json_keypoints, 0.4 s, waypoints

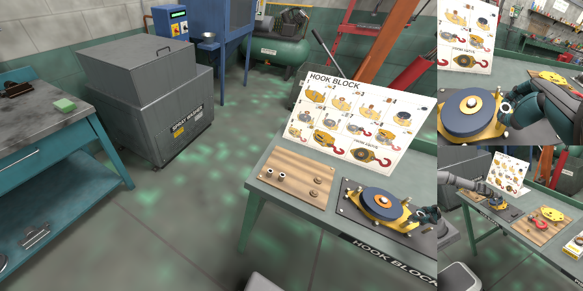R 494 -142 88, 26 39 -88, 84 -54 1, 14, tips 13 24 104, 21 50 106, 6 51 105. Base. Camera 9 202 571, 61 38 -69, 53 -85 0
{"arm": {"points": [462.6, -189.0, 193.5, 479.0, -132.5, 87.5, 508.0, -151.1, 87.7], "thumb": [12.6, 23.6, 104.3], "index": [21.1, 50.0, 105.6], "middle": [5.8, 51.3, 104.6]}, "base": [0.0, 0.0, 0.000]}

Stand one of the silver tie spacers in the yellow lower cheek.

{"arm": {"points": [462.8, -188.4, 165.8, 485.1, -135.9, 59.7, 502.4, -147.0, 59.8], "thumb": [15.6, 34.6, 101.3], "index": [19.0, 41.3, 102.6], "middle": [5.5, 48.5, 104.1]}, "base": [0.0, 0.1, 0.000]}
